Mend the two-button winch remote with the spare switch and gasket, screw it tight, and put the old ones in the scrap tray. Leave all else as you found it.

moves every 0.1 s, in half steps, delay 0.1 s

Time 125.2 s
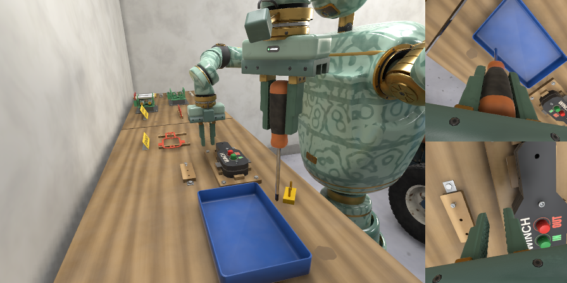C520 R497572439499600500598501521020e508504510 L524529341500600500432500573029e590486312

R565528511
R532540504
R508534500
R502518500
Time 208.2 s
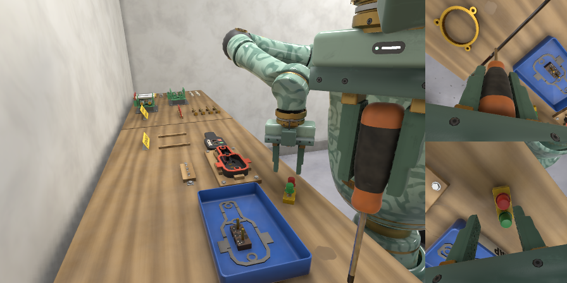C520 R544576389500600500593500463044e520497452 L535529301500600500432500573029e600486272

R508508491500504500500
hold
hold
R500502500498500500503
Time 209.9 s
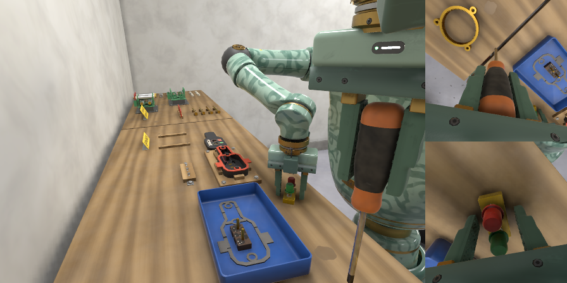C520 R545591387500600500592500462027e518509448 L535529301500600500432500573029e600486272

R500498500500500500490
R500500500500500500490
R502500500500500500490
R502498502
R502492502
R497482504500498500500
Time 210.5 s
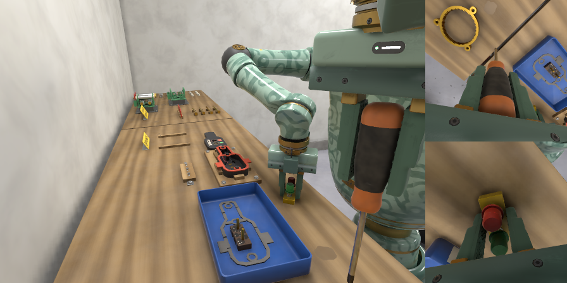C520 R545591388500600500592500462027e518508449 L535529301500600500432500573029e600486272

R484468517500490500500
R468460536500484500500
R454460556500476500500
R444466566500470500500
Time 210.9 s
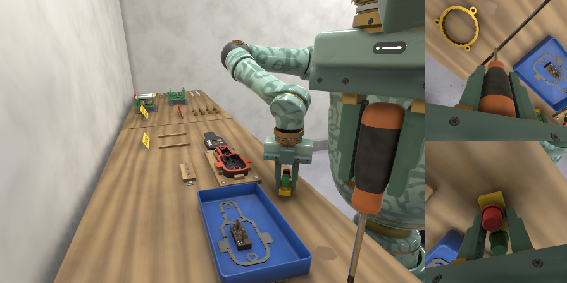C520 R540584393500600500595500470027e518504459 L535529301500600500432500573029e600486272

R441470570500468500500
R439476571500468500500
R436480573500466500500
R436484573500466500500
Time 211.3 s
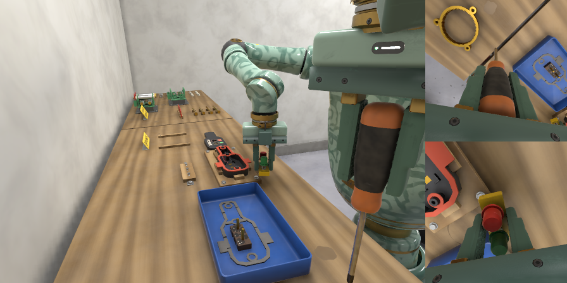C520 R528579408501600499600499493027e521505480 L535529301500600500432500573029e600486272

R437488571500468502500
R441494568500470502500
R452506558502474502500
R463514542502480500500
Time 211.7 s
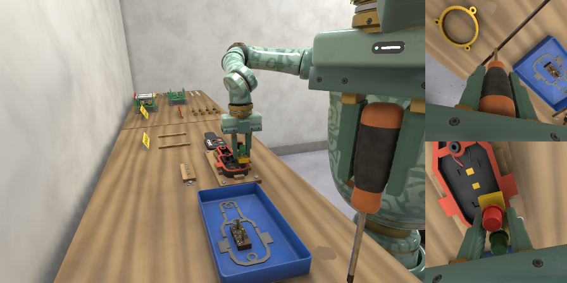C520 R515577423500600499599500516027e525508494 L535529301500600500432500573029e600486272

R482514521500490500500
R494510507
hold
hold
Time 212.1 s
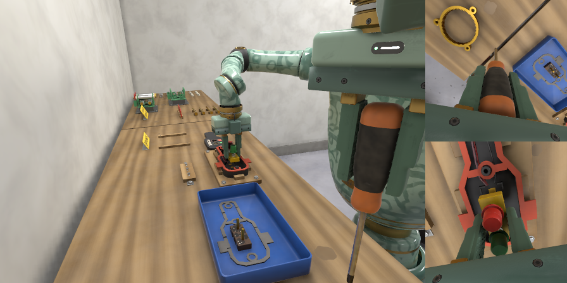C520 R511580427500600500597500522027e526510496 L535529301500600500432500573029e600486272

hold
R498508500506502509500
R498516502511502518500
R498516502512502523500
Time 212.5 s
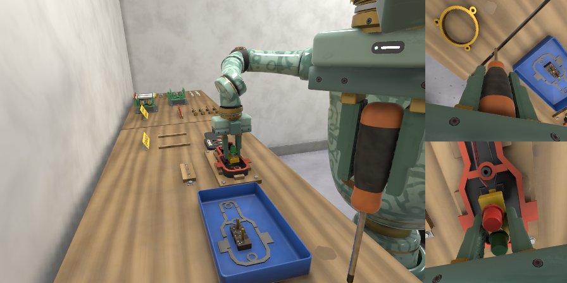C520 R511581427496600503598503522027e525510494 L535529301500600500432500573029e600486272

R502510500510500520500
R502508500507500514500
R502510500
R500510500
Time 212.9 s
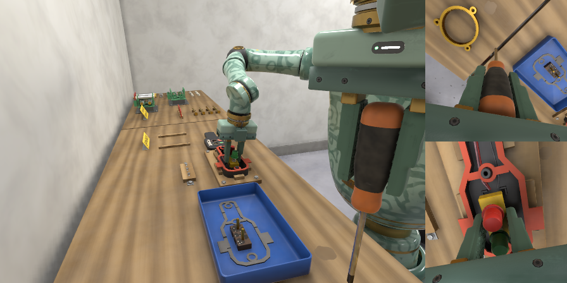C520 R511584427484598509597514522027e524510491 L535529301500600500432500573029e600486272

R502506500
R504502499
hold
R505500497
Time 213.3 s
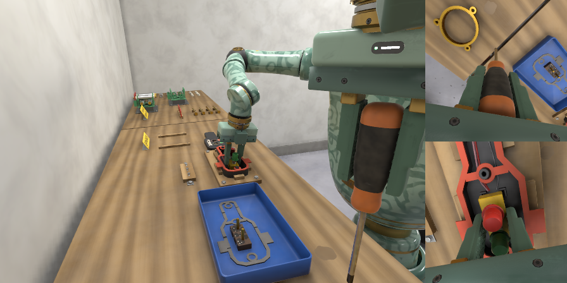C520 R511585427484598509597514522027e524511491 L535529301500600500432500573029e600486272

hold
R502502498497500493500
R502502500492500488500
R500504500491500486500
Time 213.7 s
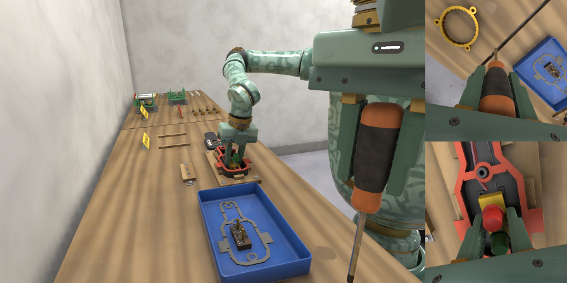C520 R511586427487599508597511522027e524512492 L535529301500600500432500573029e600486272

R500504500491500486500
R500506500491502486500
R500504500493500486500
R500504500496500491500
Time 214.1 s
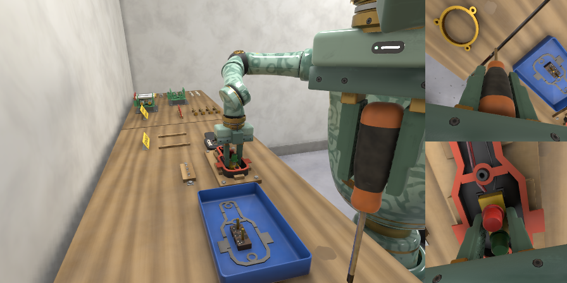C520 R511587427497600501598502520027e525514495 L535529301500600500432500573029e600486272

hold
R500504500
hold
hold
R500498500
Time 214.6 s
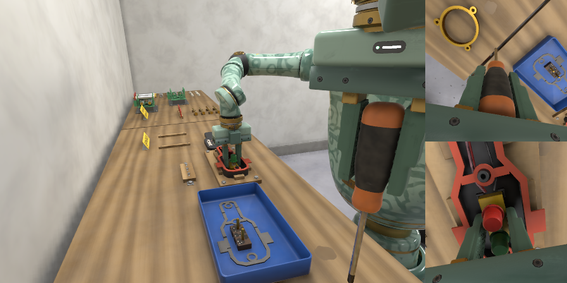C520 R511587427500600500598500521027e525514495 L535529301500600500432500573029e600486272

hold
hold
hold
R502500500500500500510
R502500500500500500508
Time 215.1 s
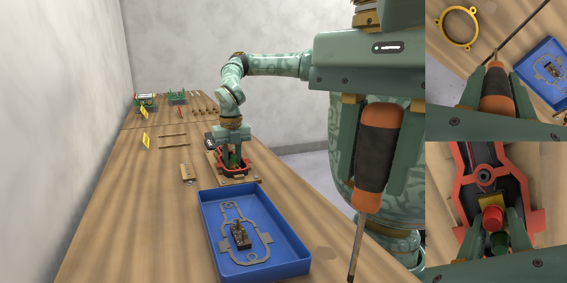C520 R511587427500600500598500521027e526515495 L535529301500600500432500573029e600486272

hold
hold
R500498500
R500484500
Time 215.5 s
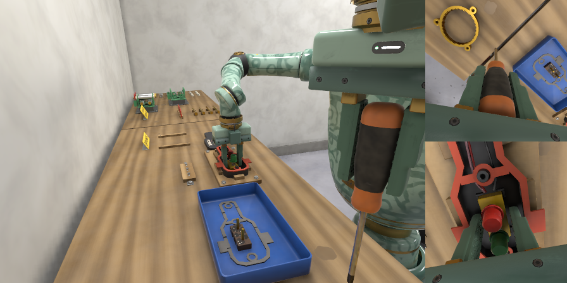C520 R511587427500600500598500521035e526515495 L535529301500600500432500573029e600486272

R500464502
R502444502
R502432500
R504444493
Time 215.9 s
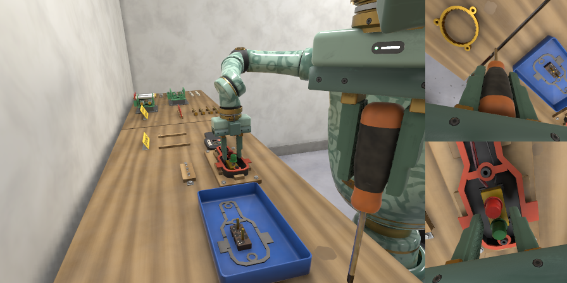C520 R511577427500600499598500521035e527508496 L535529301500600500432500573029e600486272

R505470485
R505490485
hold
hold
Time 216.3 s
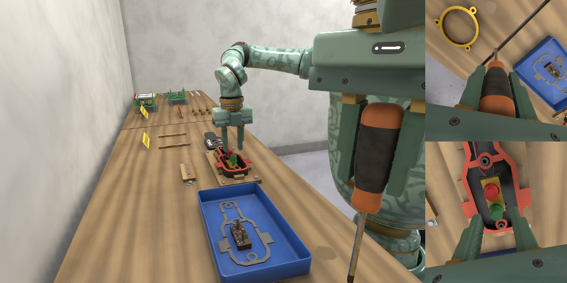C520 R512573424500600500598500521035e526506494 L535529301500600500432500573029e600486272

hold
R500498500
hold
R500496500
hold
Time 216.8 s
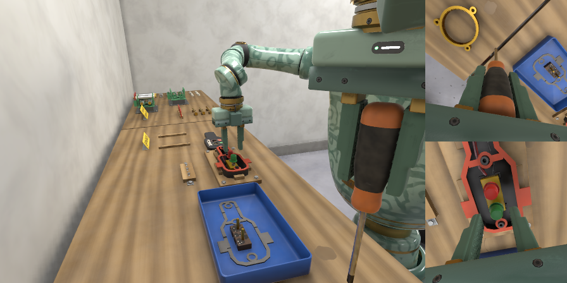C520 R512573424500600500598500521035e526506494 L535529301500600500432500573029e600486272

hold
hold
B500497500
B500487500
B501472501
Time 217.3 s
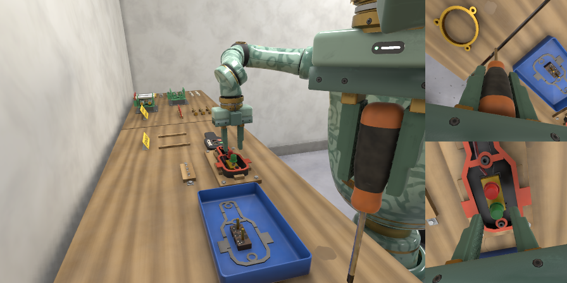C520 R511572425500600500598500521035e525506496 L535529302500600501432499573029e600486274

B501459501
B501450501
B501446500
B502446501
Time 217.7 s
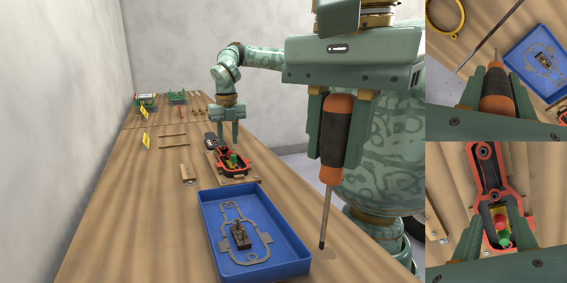C520 R507572443500600500598500521035e521506515 L531529320500600500432500573029e596486293

B502451501
B501460501
B500472500
B500486500
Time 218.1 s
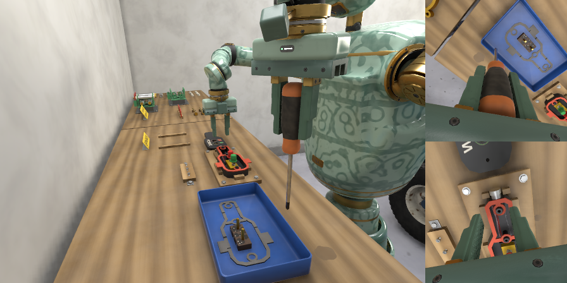C520 R503572462500600499598500521035e517506532 L526529339500600500432500573029e592486310

hold
hold
hold
R502500502
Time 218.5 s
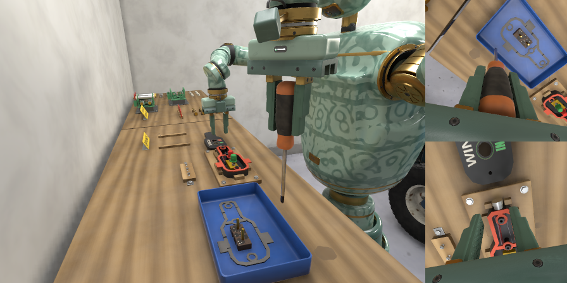C520 R503572463500600500598500521035e517506533 L526529339500600501432500573029e592486311

hold
hold
hold
R497502524500500500540
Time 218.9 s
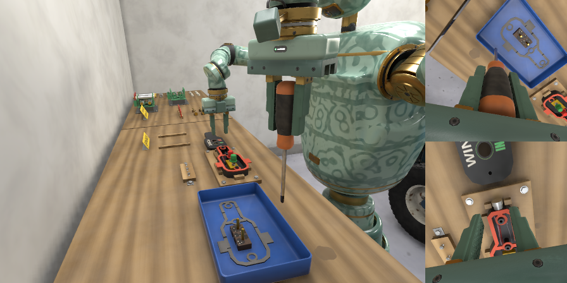C520 R503572463500600500598500521035e517506533 L526529340500600500432500573029e592486311

R491506551500500500540
R484510576500500500540
R481516590500500500533
R481522592
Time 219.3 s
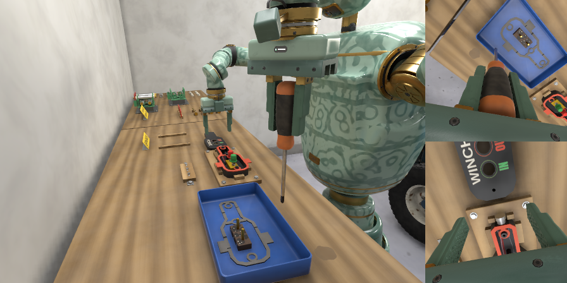C520 R500574475500600500598500521091e523509545 L526529340500600500432500573029e592486311

R484528587
R489534565502502500500
R492534539
R496522518
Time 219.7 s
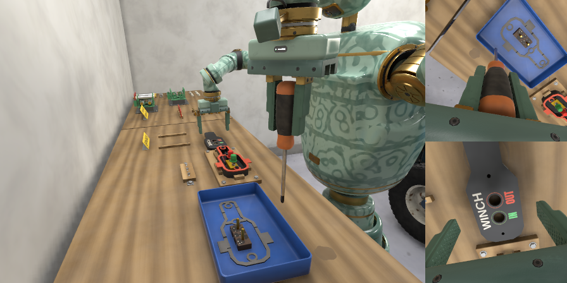C520 R497581491500600500598500520100e531514554 L526529340500600500432500573029e592486311

R499508506
R500500502500500502500
hold
hold
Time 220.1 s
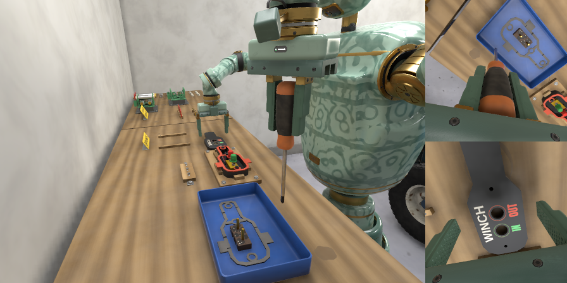C520 R497583493500600500598500520100e531515555 L526529340500600500432500573029e592486311

R502518498
R502536498
R500544500
R500538500
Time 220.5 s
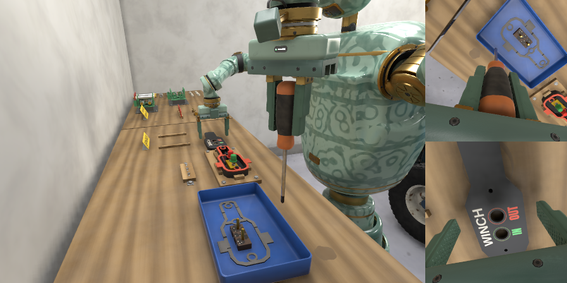C520 R497588493500600500598500520100e531517554 L526529340500600500432500573029e592486311

R502524500
hold
hold
R500498500
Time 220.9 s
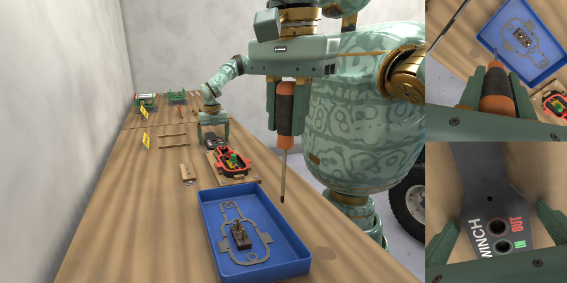C520 R497592493500600500598500520100e530519554 L526529340500600500432500573029e592486311

R500498500500500500469
hold
hold
hold
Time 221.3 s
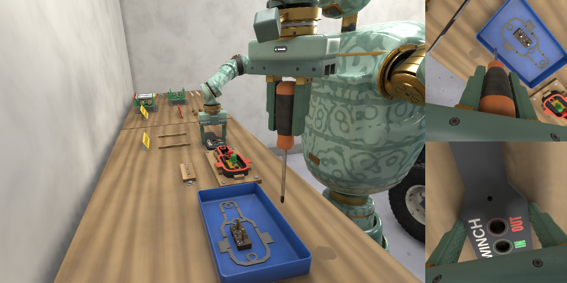C520 R497592493500600500598500520078e530519554 L526529340500600500432500573029e592486311

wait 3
R500492500
R500480498
R504454493
R507430485
R509420467
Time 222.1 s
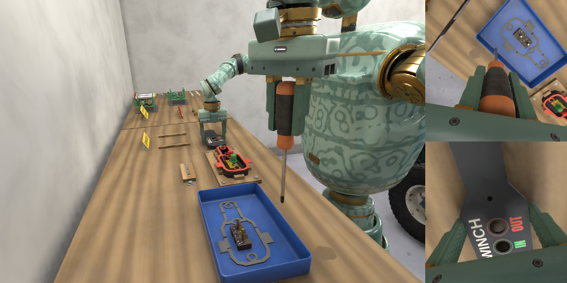C520 R497585491500600500598500520078e530515554 L526529340500600500432500573029e592486311

R513420448e474450466
R516428434
R520436424
R521448419
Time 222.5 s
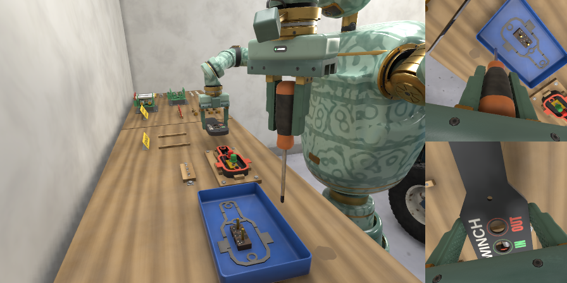C520 R500569480500600500598500520078e524505545 L526529340500600500432500573029e592486311

R520456414
R523464409
R524472405
R524484405500500500500
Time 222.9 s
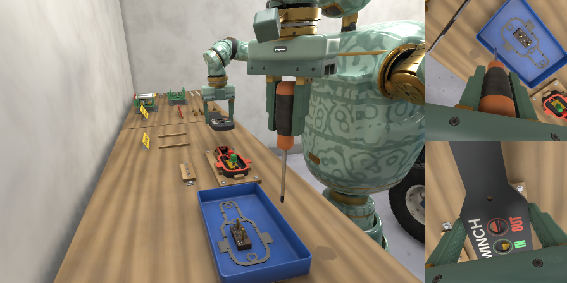C520 R504561461500600500598500520078e516497529 L526529340500600500432500573029e592486311

R522498404
R521518406
R519538416
R514558440
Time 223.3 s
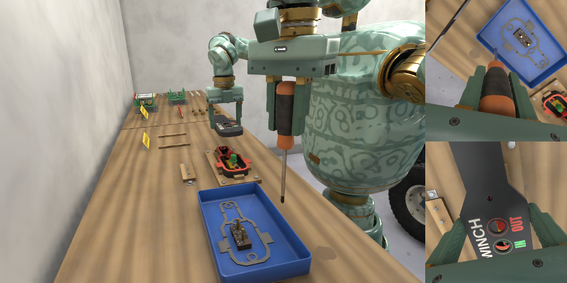C520 R508562440500600501598500520078e511497509 L526529340500600500432500573029e592486311

R510568463
R505560485
R502544498
R500522502
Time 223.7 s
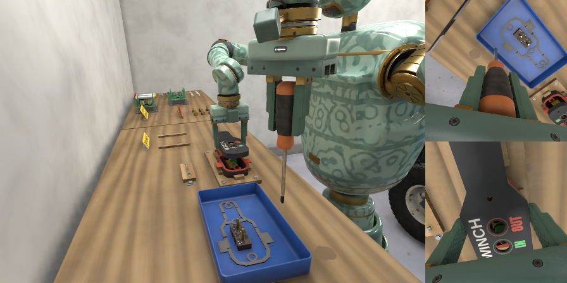C520 R510575433500600500598500520078e509505503 L526529340500600500432500573029e592486311

hold
hold
hold
R502500500
R502502500
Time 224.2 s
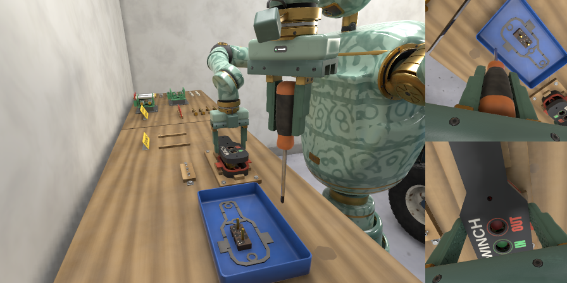C520 R510577433500600500598500520078e509506504 L526529340500600500432500573029e592486311

R502504500
R502508502
R500510502
R500510500
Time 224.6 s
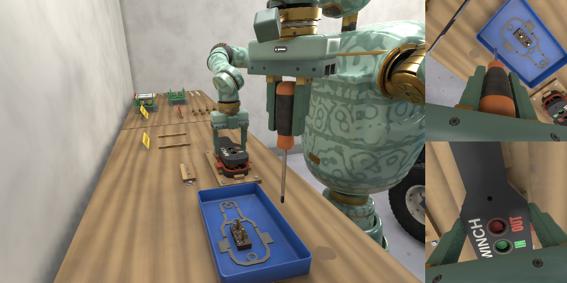C520 R510578433500600500598500520078e509507504 L526529340500600500432500573029e592486311

R502512500
R502498502
hold
hold
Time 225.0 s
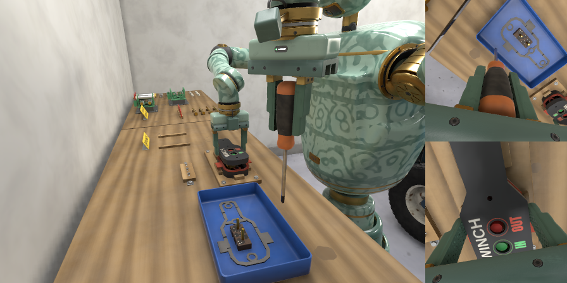C520 R510578433500600500598501520078e509507504 L526529340500600500432500573029e592486311

hold
hold
hold
hold
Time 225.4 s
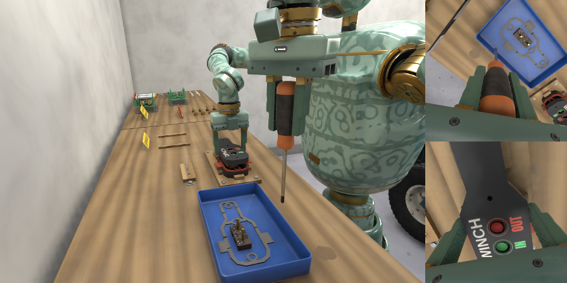C520 R510578433500600500598500520078e509507503 L526529340500600500432500573029e592486311

R500500498500498500500
R501502496
R500506498
R500508500
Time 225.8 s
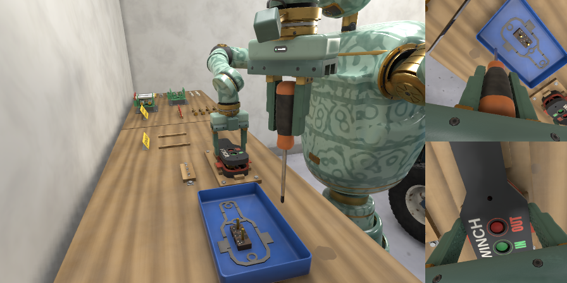C520 R510579433500600500598500521078e509507503 L526529340500600500432500573029e592486311

R500510500
R502510500
R502512500
R502510500
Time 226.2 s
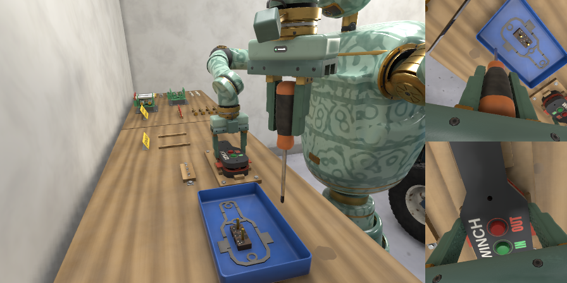C520 R510581433500600500598500521078e508509503 L526529340500600500432500573029e592486311

hold
hold
R500500500498500500514
hold
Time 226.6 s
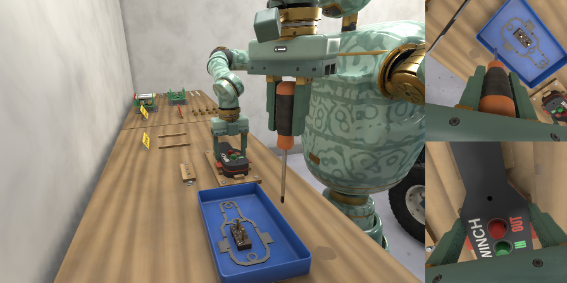C520 R510582433500600501598500521078e508509502 L526529340500600500432500573029e592486311

hold
hold
hold
R502478500
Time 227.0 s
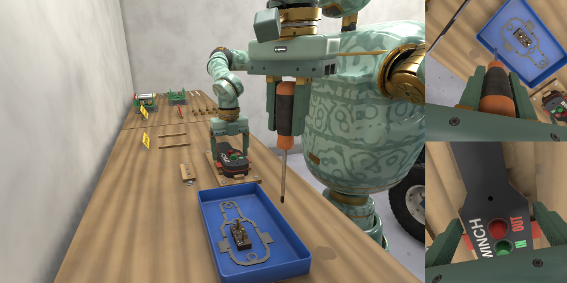C520 R509582433500600500598500521092e508510503 L526529340500600500432500573029e592486311

R502446502
R485436495
R460448484
R438472473
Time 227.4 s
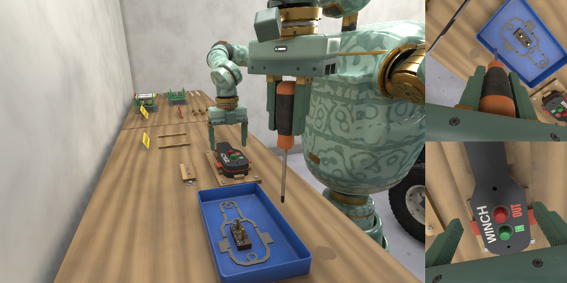C520 R506571431500600500598500521092e509503502 L527529340500600500432500573029e592486311

R423494466
R419512465
R419522465
R423530468498500500500
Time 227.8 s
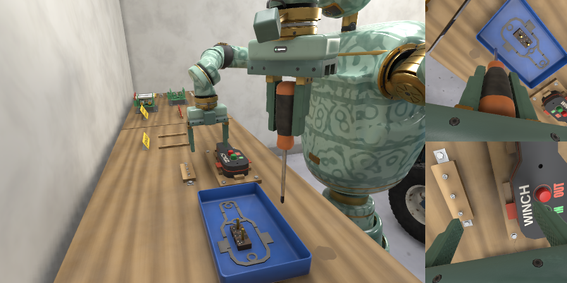C520 R489573425501600500598499521092e509508493 L526529340500600500432500573029e592486311

R429536469
R446540477
R466540485
R483528492
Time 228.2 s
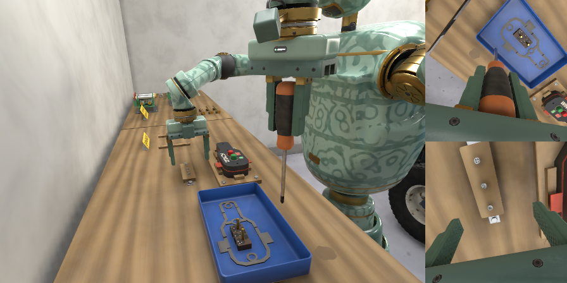C520 R477581420502600500598498521092e509516483 L526529340500600500432500573029e592486311

R495512497
hold
hold
R502502502500500502460
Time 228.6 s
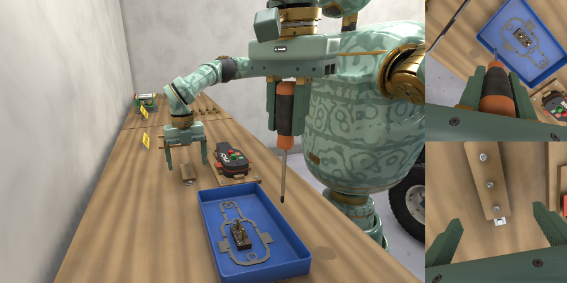C520 R476582419501600500598499521092e510517482 L526529340500600500432500573029e592486311

R502512500500500502460
R502524500500500500460
R500530500500500500468
R500530500
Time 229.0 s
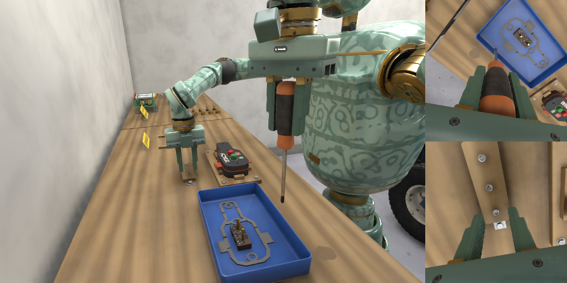C520 R476587419500600500598500521020e510520482 L526529340500600500432500573029e592486311

R502520500
hold
hold
hold
R500498500500500500487
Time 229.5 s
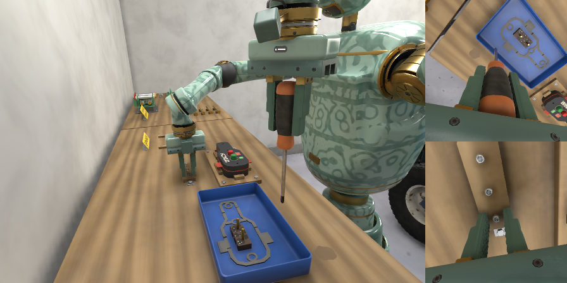C520 R477589419500600500598500521020e510521482 L526529340500600500432500573029e592486311

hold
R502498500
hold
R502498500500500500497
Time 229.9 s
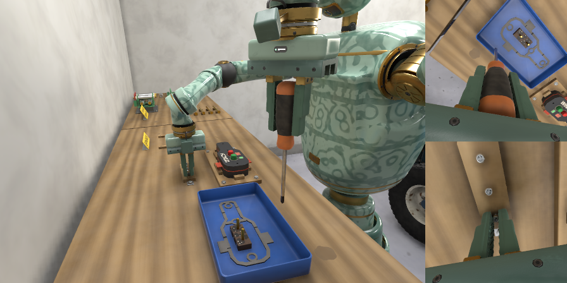C520 R477589419500600500598500521008e510521482 L526529340500600500432500573029e592486311

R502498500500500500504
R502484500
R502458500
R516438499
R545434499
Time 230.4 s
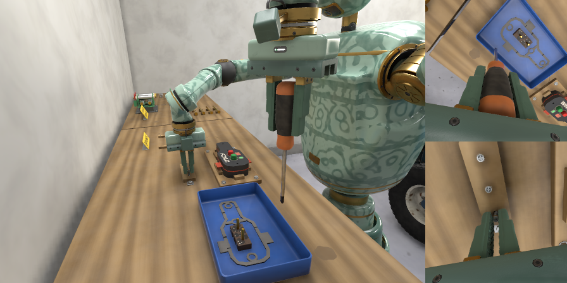C520 R477584419500600500598500521009e509517483 L526529340500600500432500573029e592486311

R573442495e498448520
R589452494e501446516
R600460492
R606468491
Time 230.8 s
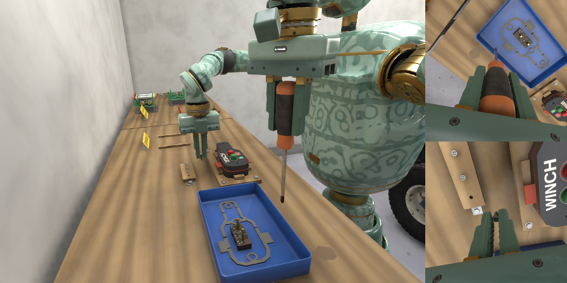C520 R492572418499600499598501521008e509506487 L526529340500600500432500573029e592486311

R602484492502500498500
R589502492
R562516494
R529524498
